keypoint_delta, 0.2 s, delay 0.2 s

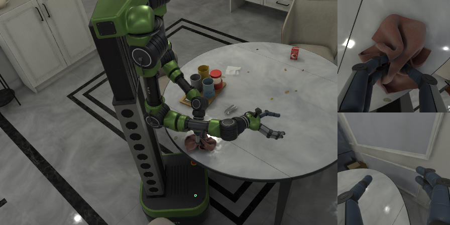R 324 1089 931, 96 26 -9, -10 0 -100, 95, tips 0 -57 146, 12 55 146, -12 55 146. L -29 1415 1152, 0 100 0, -28 0 -96, 17, tips 0 20 146, 12 -17 147, -12 -11 148. Base. Camera 2188, -10 71 70, 99 15 0

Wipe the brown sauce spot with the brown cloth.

R500500500501500504500500495t500499500i500501500m500501500 L500458500505501514496501485t500499499i500502499m500509499 B500500500
